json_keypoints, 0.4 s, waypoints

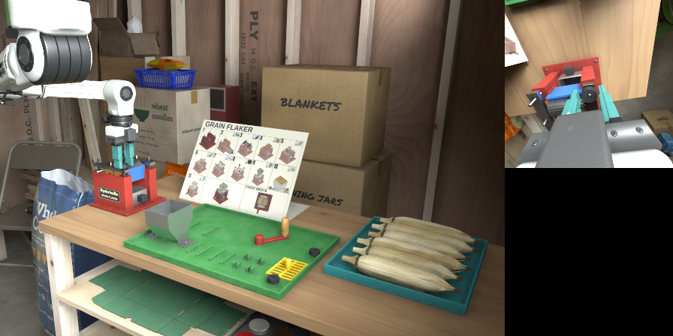R 731 270 163, -1 0 -100, -100 -1 1, 36. Base. Camera -237 -798 544, 82 50 -27, 52 -85 2
{"arm": {"points": [732.5, 270.3, 282.9, 759.4, 270.5, 162.6, 703.5, 270.1, 163.1]}, "base": [0.0, 0.0, 0.000]}

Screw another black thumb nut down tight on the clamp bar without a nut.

{"arm": {"points": [731.6, 270.2, 282.9, 748.2, 292.2, 162.8, 714.5, 247.6, 163.0]}, "base": [-0.5, 0.0, 0.000]}
